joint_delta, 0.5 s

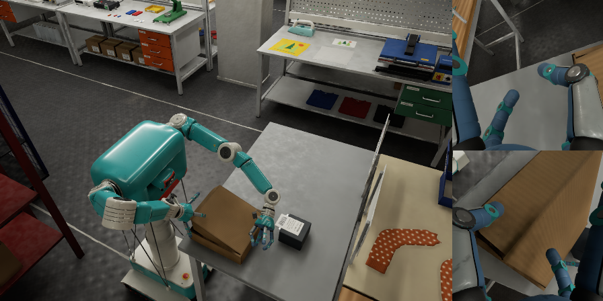R joints 125 53 -126 142 -159 19 -25, 323 -56 944, 21 61 -76, 95 5 29, 71, tips 0 -42 123, 93 0 111, 0 42 123, -96 0 109. L joints 94 12 -128 29 -146 -53 6, 636 -61 917, 10 -88 -46, -94 -24 24, 34, tips 0 24 123, 92 0 112, 0 -24 123, -93 0 112. Torso joints 398. Base. Camera 892 -790 2131, -36 66 -66, 89 46 -3

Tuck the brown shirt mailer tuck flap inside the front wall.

R459503516480526504447499t500499500i503500497m500500500r500500500 L522537514598511547462499t500500500i504500496m500500500r496500496 T501 B500500500
